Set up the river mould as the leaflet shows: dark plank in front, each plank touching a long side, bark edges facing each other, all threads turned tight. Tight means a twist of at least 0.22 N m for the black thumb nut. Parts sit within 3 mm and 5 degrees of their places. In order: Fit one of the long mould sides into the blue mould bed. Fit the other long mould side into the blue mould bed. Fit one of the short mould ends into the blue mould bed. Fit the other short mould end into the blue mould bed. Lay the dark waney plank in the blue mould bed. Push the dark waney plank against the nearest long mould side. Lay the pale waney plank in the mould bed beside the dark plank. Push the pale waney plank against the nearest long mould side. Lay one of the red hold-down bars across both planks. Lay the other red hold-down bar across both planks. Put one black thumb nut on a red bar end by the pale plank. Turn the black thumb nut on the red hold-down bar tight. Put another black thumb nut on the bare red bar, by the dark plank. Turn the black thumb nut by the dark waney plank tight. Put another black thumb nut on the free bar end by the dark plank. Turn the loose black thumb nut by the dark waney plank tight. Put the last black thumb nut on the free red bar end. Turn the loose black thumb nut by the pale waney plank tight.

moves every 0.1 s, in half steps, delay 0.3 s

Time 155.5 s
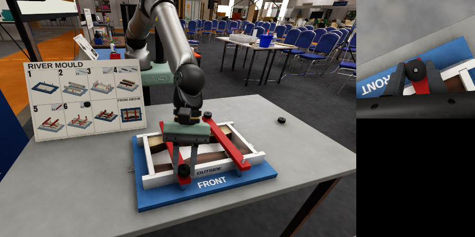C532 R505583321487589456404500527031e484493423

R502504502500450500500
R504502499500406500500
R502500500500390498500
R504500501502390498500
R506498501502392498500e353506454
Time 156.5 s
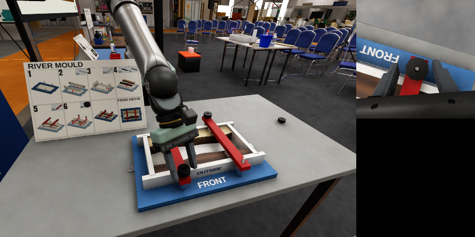C532 R507583322533590470435499424052e448495412

R500502500500516498460
R500502498500568500490
R500504498500596500490
R498504498500602500490
R498506500502604500500
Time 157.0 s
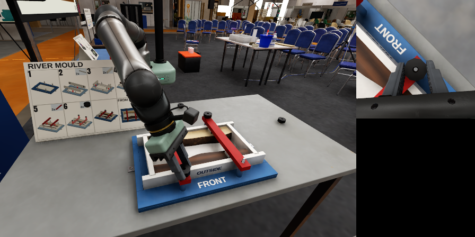C532 R507583321538589475446500416032e445499411

R496506501502606500500
R496504501502606500500
R496504501502610500500
R496502501500612500500
R498502502498578500500
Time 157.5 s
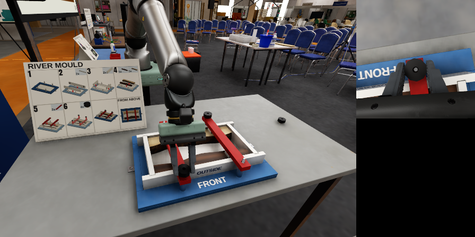C532 R506583321500589455400500499032e476488422

R500502502498528498520
R500502500500466498500
R502502498500414500500e436426494
R502500500500392500500
R504500501502390500500
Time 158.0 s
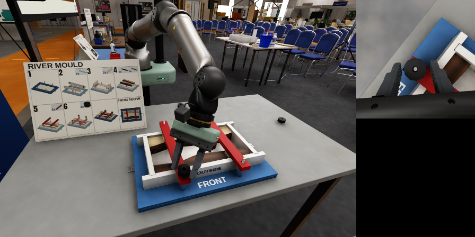C532 R505583321481589459409500542052e487497424

R506502501502390500500
R504498501500392498500
R502498500500392498500
R502496500500392498500
R498500498502406498500
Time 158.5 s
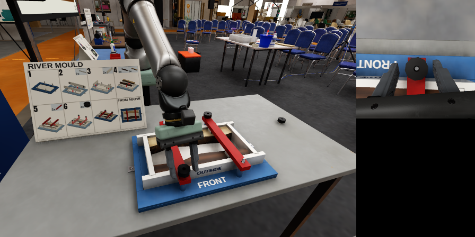C532 R507584322524590463417499444052e455490415

R496502501502446498500
R498502502
hold
hold
hold
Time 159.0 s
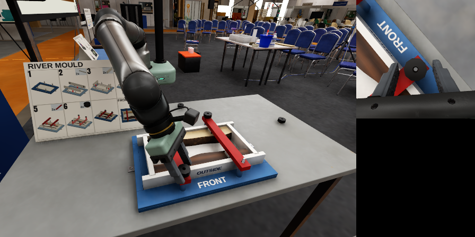C532 R507583322543589485467500405052e444506409

R502500498500546500460
R501500496500590500460
R500498500500604500460
R498500498500604500500
R496500499500604500500
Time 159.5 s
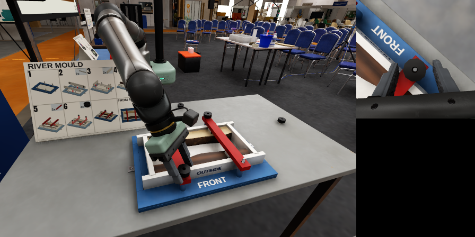C532 R507583321535589472438500421052e446497412

R496496499500606502500
R496498499500610502490
R496496499498614500490
R498496500498598502490
R500496500498552500500
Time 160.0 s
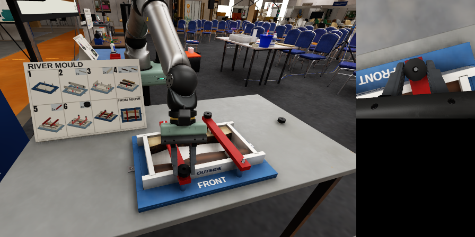C532 R506584321496589456401500510033e479490422

R500496500498496500519
R502496498500436500500e457442498
R502500500500398500500
R502502502500390500500
R507502503500392500500
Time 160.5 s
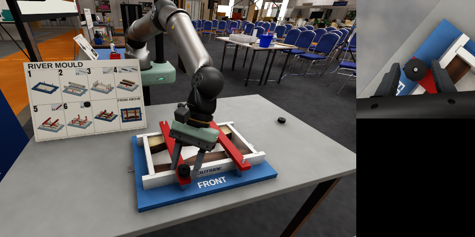C532 R506583321485589458406500533052e485494423

R506502501502390500500
R504500501502390498500
R502498500500392498500
R502498500500394498460
R498500500502426498460
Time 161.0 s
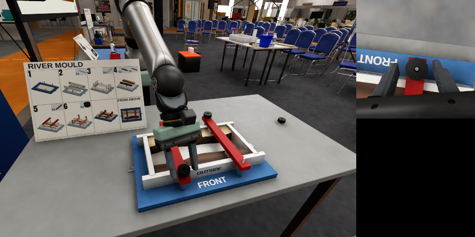C532 R507583321528590465423499436052e452492414

R496502501502472498460
R500500500500526498490
R498502498500574498490
R498502500502598500490
R496504501502604500500
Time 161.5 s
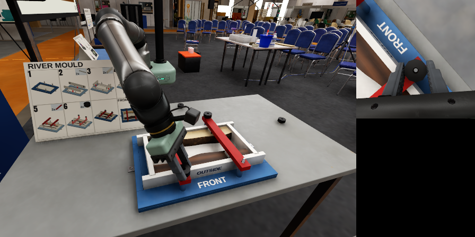C532 R507583321541589480458500409033e444503410

R496504501502604500500
R496504503502606500500
R496502503502610500500e625516536
R496502503502614498500
R497502505500608498500
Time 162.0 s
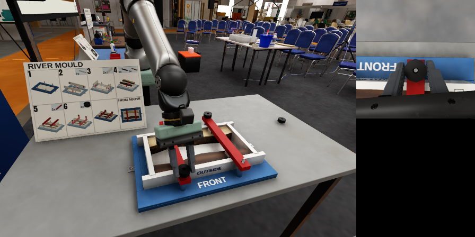C532 R506583320507589455402499483033e471487420

R501502504500568500500
R503502504500516500519
R502502502500456498500
R504502501502408498500
R500498502500390500500
